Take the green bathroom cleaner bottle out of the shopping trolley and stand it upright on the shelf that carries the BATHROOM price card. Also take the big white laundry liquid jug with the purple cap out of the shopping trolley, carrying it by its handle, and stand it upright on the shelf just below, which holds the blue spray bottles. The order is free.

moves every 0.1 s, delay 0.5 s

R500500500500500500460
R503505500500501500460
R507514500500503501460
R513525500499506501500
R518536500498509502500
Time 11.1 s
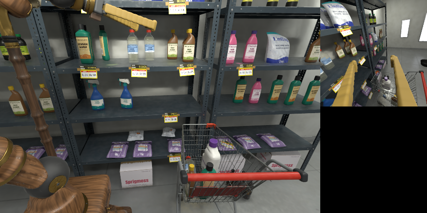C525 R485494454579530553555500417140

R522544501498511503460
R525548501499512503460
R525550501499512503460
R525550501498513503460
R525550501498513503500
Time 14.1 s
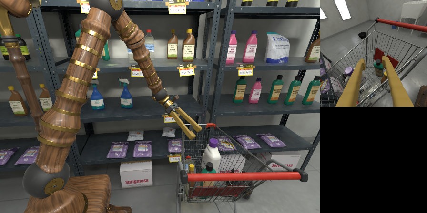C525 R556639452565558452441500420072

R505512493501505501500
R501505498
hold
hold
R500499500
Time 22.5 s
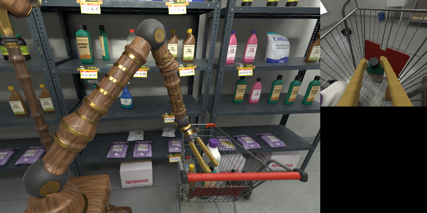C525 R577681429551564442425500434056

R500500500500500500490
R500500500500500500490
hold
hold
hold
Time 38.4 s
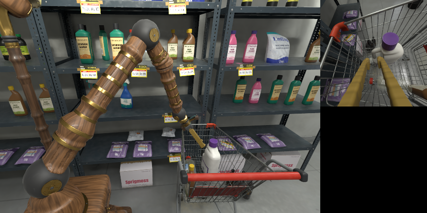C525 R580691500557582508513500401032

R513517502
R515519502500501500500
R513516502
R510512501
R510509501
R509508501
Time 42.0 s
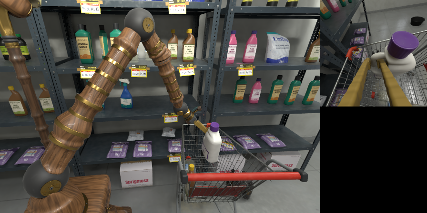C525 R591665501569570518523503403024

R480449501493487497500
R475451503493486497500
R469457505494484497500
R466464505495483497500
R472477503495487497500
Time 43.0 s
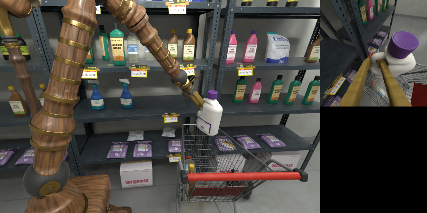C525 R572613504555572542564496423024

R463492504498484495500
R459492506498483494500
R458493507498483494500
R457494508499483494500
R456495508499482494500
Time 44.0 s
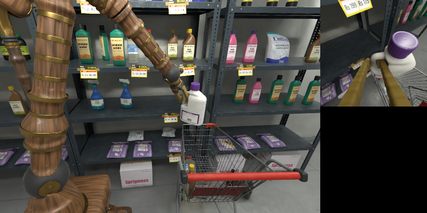C525 R541605511532570564592493461024

R467495506500487494500
R476495505500491494500
R485495502500495494500
hold
R499494499501499495500
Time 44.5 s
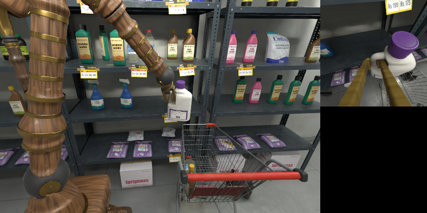C525 R516606516512567573599490493024

hold
R501495499501500493500
R501494499
hold
R499495502
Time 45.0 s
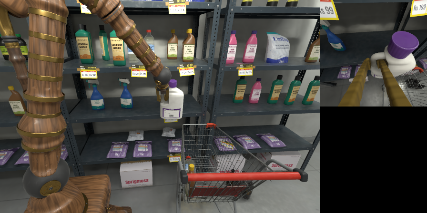C525 R505606519502567574599489508024

R498494511501498495500
R496495521501497494500
R494496532501496494500
R493496540502495494500
R491496544501495496500
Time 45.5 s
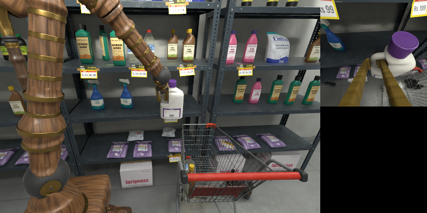C525 R505606519502568573599488508024

R492496544501495495500
R492495542502495495500
R493496537502496495500
R495499531
R497502526503499495500
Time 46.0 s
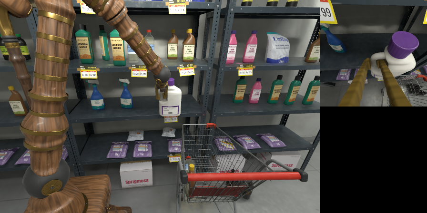C525 R502607533498568574598487514024

R498503519
R499504512
R501504506
R502504502501501496500
R501504499501502497500
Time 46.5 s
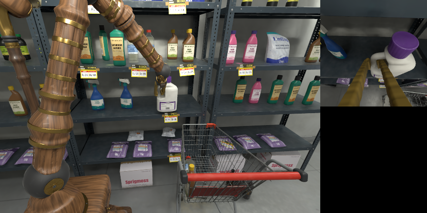C525 R498609554492569572597488522024

R500501498501503499500
R499500497500506503500
R499500498499507505500
R498501501499506505500
R497502504500504504500
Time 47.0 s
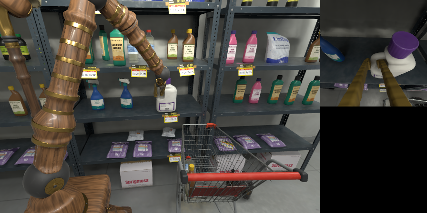C525 R497614561491568573597489522024

R497503507500503503500
R497503508
hold
hold
hold
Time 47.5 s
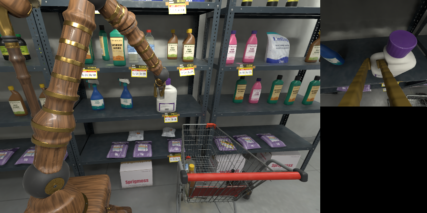C525 R497615562494568573599494514023

R499504500500500502510
R500501500500500500507
hold
R500500499500502500500
R499500498500505502500
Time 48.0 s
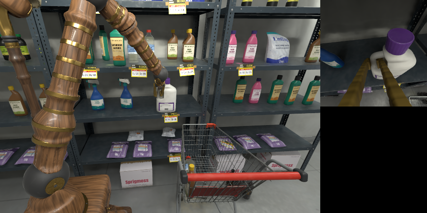C525 R497615565494567574599496512023

R498500499500507504500
R498501499500505504500
hold
hold
R500500500
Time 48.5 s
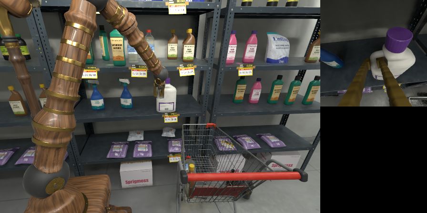C525 R497615565495568573599496511027

R501500500
hold
hold
hold
R500500491
R501499482
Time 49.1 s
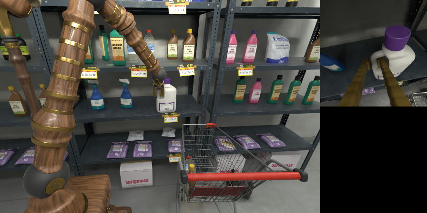C525 R496615565496567574600500505030

R501498478
R501497476
R501493471
R502490465499500500540
R502487458499500500540
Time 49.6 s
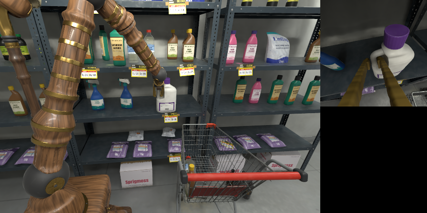C525 R496615562496567574600500505030

R502484452499500500540
R502484452499500500540
R502486457499500500540
R501490467499499500540
R501493478499499500540
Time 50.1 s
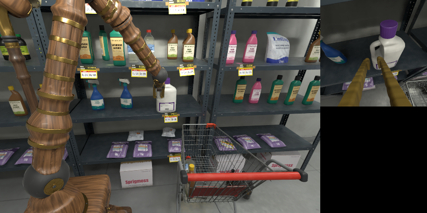C525 R497611546497567574600500505030

R500497489499500500535
hold
hold
hold
hold
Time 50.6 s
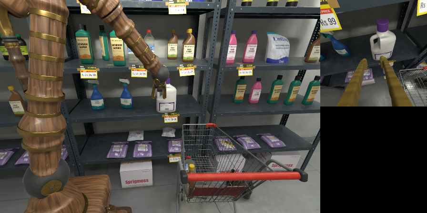C525 R498604524496567574600500505060

hold
hold
hold
hold
hold
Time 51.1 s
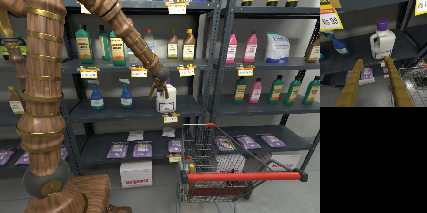C525 R498604522497568574600500505090

hold
hold
hold
hold
hold
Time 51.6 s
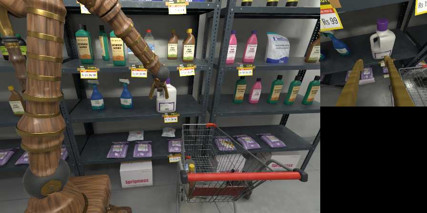C525 R498604522497568574600500505090

hold
hold
hold
hold
hold
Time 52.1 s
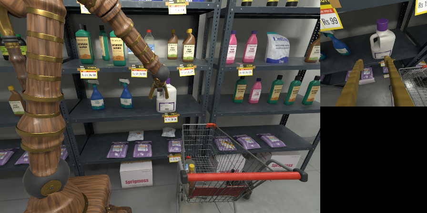C525 R498604522497568574600500505090

done
